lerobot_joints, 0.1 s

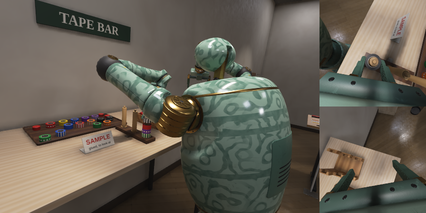R joints 151 55 -99 117 -145 147 44, 489 -324 240, 32 -38 -87, -76 -65 0, 110. L joints 131 21 -99 115 -113 140 147, 393 139 109, -17 47 -86, 94 34 0, 40. Torso joints 170. Base. Camera -220 602 345, 74 -64 -22, -64 -77 8
{"right_j1.pos": 150.6, "right_j2.pos": 55.1, "right_j3.pos": -99.3, "right_j4.pos": 116.5, "right_j5.pos": -145.4, "right_j6.pos": 147.4, "right_j7.pos": 44.1, "right_grip.pos": 100, "left_j1.pos": 131.3, "left_j2.pos": 21.0, "left_j3.pos": -99.2, "left_j4.pos": 114.7, "left_j5.pos": -112.9, "left_j6.pos": 140.3, "left_j7.pos": 146.8, "left_grip.pos": 37, "t1.pos": 169.8, "forward.pos": 0.0, "left.pos": 0.0, "turn_left.pos": 0.0}

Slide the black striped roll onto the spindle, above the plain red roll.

{"right_j1.pos": 150.6, "right_j2.pos": 55.1, "right_j3.pos": -99.3, "right_j4.pos": 116.5, "right_j5.pos": -145.4, "right_j6.pos": 147.4, "right_j7.pos": 44.1, "right_grip.pos": 100, "left_j1.pos": 129.8, "left_j2.pos": 21.1, "left_j3.pos": -99.4, "left_j4.pos": 115.1, "left_j5.pos": -113.6, "left_j6.pos": 139.3, "left_j7.pos": 148.0, "left_grip.pos": 33, "t1.pos": 169.8, "forward.pos": 0.0, "left.pos": -0.1, "turn_left.pos": 0.0}
